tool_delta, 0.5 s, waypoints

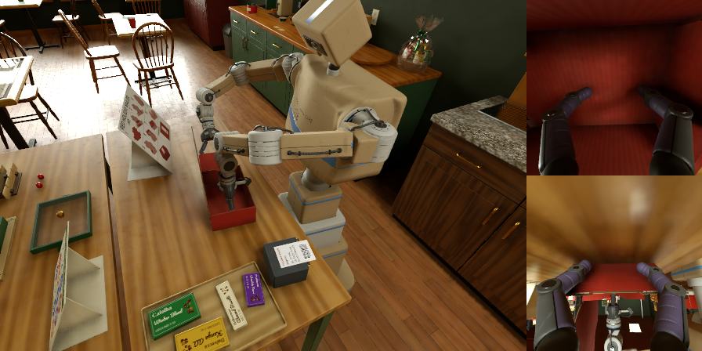R -205 798 1017, 24 69 -68, 96 -5 29, 66, tips 0 -42 146, 0 41 147. L -114 808 725, 0 100 0, 29 0 -96, 66, tips 0 42 146, 0 -40 146. Base. Camera 825, 1 66 75, 100 -2 0

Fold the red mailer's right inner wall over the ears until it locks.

R444502503460494551501t500500500i500500500 L500502510500500500501t500498501i500497502 B500500500
